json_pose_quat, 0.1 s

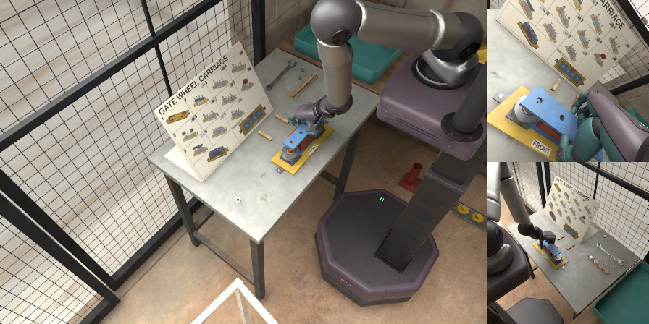R 357 153 883, -4 -9 -99, 100 0 -4, 24, tips 17 20 107, 17 73 107, 7 45 62, -10 43 56, -22 42 51. Base. Camera -75 898 1883, 42 -42 -81, -76 -65 -6
{"arm": {"position": [0.357, 0.153, 0.883], "rotation": [0.017, 0.704, 0.708, -0.047], "gripper": 0.024, "thumb": [0.017, 0.020, 0.107], "index": [0.017, 0.073, 0.107], "middle": [0.007, 0.045, 0.062], "ring": [-0.010, 0.043, 0.056], "little": [-0.022, 0.042, 0.051]}, "base": [0.000, 0.000, 0.000]}

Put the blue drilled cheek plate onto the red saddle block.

{"arm": {"position": [0.357, 0.153, 0.882], "rotation": [0.016, 0.704, 0.708, -0.047], "gripper": 0.008, "thumb": [0.018, 0.040, 0.100], "index": [0.020, 0.054, 0.099], "middle": [0.007, 0.045, 0.063], "ring": [-0.010, 0.043, 0.055]}}
